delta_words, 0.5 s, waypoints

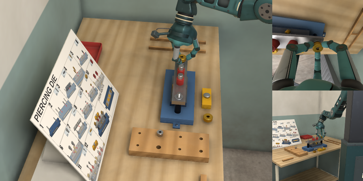R 167 936 1261, 8 98 16, 47 -18 87, 26, tips 0 -21 151, 19 11 152, -18 10 151. Base. Camera 1849, 0 66 76, 100 0 0

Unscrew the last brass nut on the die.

R up 1 ccw 69 close 15t500513494i481488489m517490491
